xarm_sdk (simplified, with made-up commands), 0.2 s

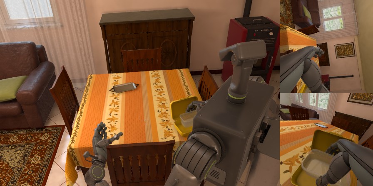R 442 -469 121, 27 27 -93, 84 -53 9, 92, tips 18 -1 148, 25 110 150, 5 109 149, -15 107 145, -33 110 128. L 559 184 429, -9 -92 39, -94 21 27, 114, tips 16 32 135, 25 -144 135, 5 -144 136, -15 -145 132, -33 -139 110. Camera -134 777 1214, 54 -64 -55, -79 -61 -5
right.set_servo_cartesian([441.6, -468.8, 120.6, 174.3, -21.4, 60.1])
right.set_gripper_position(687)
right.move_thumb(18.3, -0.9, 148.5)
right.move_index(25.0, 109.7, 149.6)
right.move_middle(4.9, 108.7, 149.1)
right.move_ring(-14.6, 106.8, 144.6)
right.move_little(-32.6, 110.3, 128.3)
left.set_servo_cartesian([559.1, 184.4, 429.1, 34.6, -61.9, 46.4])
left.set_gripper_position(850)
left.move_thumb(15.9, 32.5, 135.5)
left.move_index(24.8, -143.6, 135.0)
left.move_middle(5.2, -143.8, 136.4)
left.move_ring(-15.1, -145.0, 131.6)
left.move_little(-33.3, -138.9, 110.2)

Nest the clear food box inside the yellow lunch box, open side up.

right.set_servo_cartesian([444.2, -470.5, 88.8, 174.2, -21.5, 60.1])
right.set_gripper_position(575)
right.move_thumb(16.5, 10.2, 149.5)
right.move_index(25.1, 106.3, 150.4)
right.move_middle(4.6, 106.5, 149.0)
right.move_ring(-14.9, 105.6, 144.7)
right.move_little(-32.5, 107.7, 129.2)
left.set_servo_cartesian([559.1, 184.3, 429.3, 34.5, -61.9, 46.4])
left.move_thumb(17.5, 33.1, 134.9)
left.move_index(24.7, -143.5, 135.1)
left.move_middle(5.3, -143.5, 136.5)
left.move_ring(-15.0, -145.0, 131.7)
left.move_little(-33.8, -141.0, 108.0)
